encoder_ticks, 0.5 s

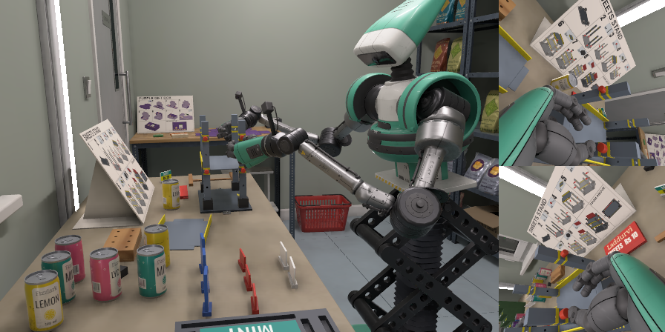R joints 23 49 11 91 109 -69 53, 548 -314 1040, 7 100 0, 91 -6 -42, 20, tips 15 30 125, 23 65 126, 7 64 125, -10 40 66, -21 39 60. L joints 36 33 -26 115 62 -45 98, 543 3 1039, 7 -100 2, -90 -5 43, 20, tips 15 -29 124, 24 -65 125, 7 -64 125, -10 -40 66, -22 -39 59. Torso joints 219. Base. Camera 674 1256 1229, -12 -97 -20, -99 13 -2
2315,2603,2170,3087,3288,1267,2653,20,15,30,125,23,65,126,7,64,125,-10,40,66,-21,39,60,2458,2422,1747,3362,2756,1536,3159,20,15,-29,124,24,-65,125,7,-64,125,-10,-40,66,-22,-39,59,219,0,0,2048

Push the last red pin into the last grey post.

2310,2598,2163,3110,3276,1283,2669,20,15,30,125,23,65,126,6,65,125,-10,40,66,-21,39,60,2458,2421,1747,3361,2756,1535,3159,20,15,-30,124,24,-64,125,7,-64,125,-10,-41,66,-21,-39,59,219,0,0,2048
